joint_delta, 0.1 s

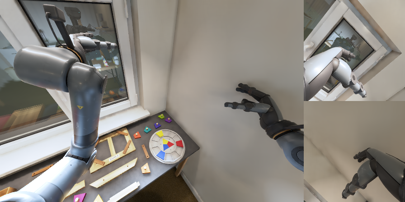R joints -23 24 41 140 -109 39 -122, 451 -315 541, 74 66 -8, 67 -72 18, 96, tips 17 -13 122, 29 106 123, 6 107 125, -13 40 67. L joints 40 16 -9 138 -12 -91 106, 548 182 704, 85 -52 -8, -52 -85 -10, 96, tips 17 13 122, 29 -106 123, 6 -107 125, -18 -107 121. Torso joints 744. Base. Camera 139 0 769, 77 1 -63, 1 -100 0

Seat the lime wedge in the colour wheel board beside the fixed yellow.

R505502497499491502507500t500500500r500500501 L498500502497502504499500 B499500518
